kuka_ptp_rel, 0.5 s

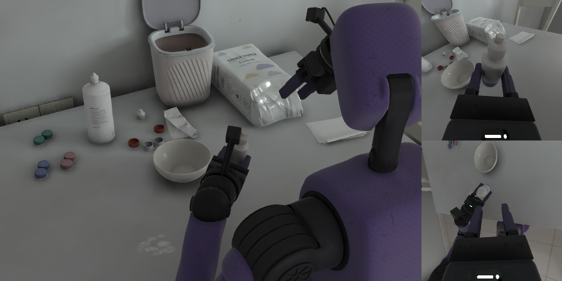R joints 100 40 -48 123 -93 100 80, 364 -64 279, 48 35 -80, 8 -93 -35, 35. L joints 19 27 -22 130 37 -43 162, 411 28 135, 73 -67 -16, -68 -68 -27, 34. Torso joints 240. Camera -421 502 866, 72 -37 -59, -46 -89 0

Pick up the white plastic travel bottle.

R: PTP_REL {A1 -2.57, A2 -3.43, A3 -1.12, A4 -0.37, A5 -4.46, A6 -0.24, A7 51.02}
L: PTP_REL {A1 -3.64, A2 -19.38, A3 0.21, A4 1.22, A5 -21.27, A6 -2.35, A7 -11.71}
L: GRIP(29.7)
SET_torso({t1 0.9})
